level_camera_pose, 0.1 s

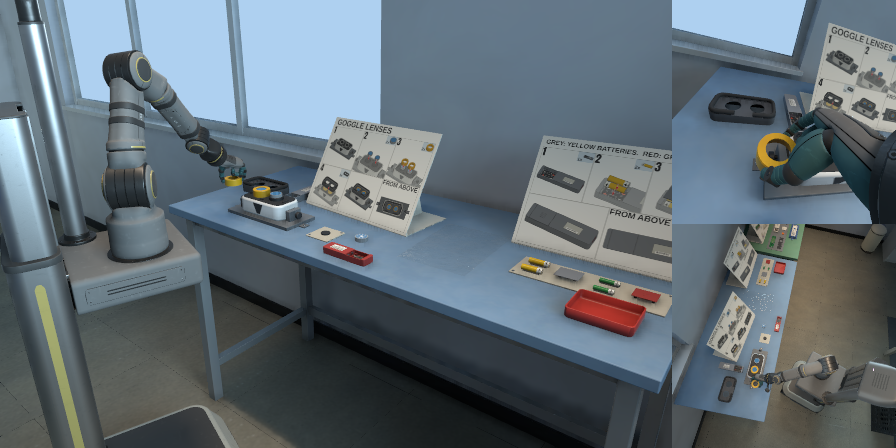R -335 480 1630, -18 87 47, 93 0 36, 31, tips 13 9 104, 12 69 105, 5 37 53. Base. Camera 586, -1 37 93, 100 2 0
R416620657482587547593500536031t500500500i500500500m500500500 B500500500

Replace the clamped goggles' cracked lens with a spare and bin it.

R431619649487587548596500527016t501522496i502478496
